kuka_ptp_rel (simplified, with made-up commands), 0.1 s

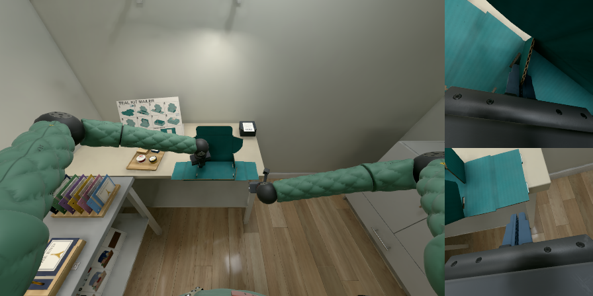R joints 71 50 -116 125 6 -71 104, 636 -188 826, 71 0 -71, 0 -100 1, 3. L joints 83 34 -115 100 61 -65 100, 776 136 817, 24 11 -96, 39 -92 -1, 2. Torso joints 777. Base. Head 0 42. Camera 143 0 1543, 74 0 -67, 0 -100 0

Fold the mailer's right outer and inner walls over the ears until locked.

R: PTP_REL {A1 -0.76, A2 -0.61, A3 0.18, A4 -1.95, A5 -0.43, A6 1.20, A7 0.14}
R: GRIP(6.3)
L: PTP_REL {A1 -0.02, A2 0.08, A3 -0.03, A4 0.02, A5 -0.07, A6 0.06, A7 0.00}
L: GRIP(0.0)
